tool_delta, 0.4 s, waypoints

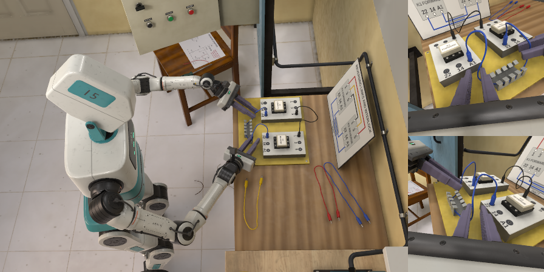R 44 1663 1005, 48 32 82, 86 1 -51, 20. L 50 1665 1148, 77 53 -36, -42 0 -91, 20. Base. Camera 1708, -9 84 53, 99 11 0

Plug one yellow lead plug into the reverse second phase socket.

R541508411500489546500 L518501445
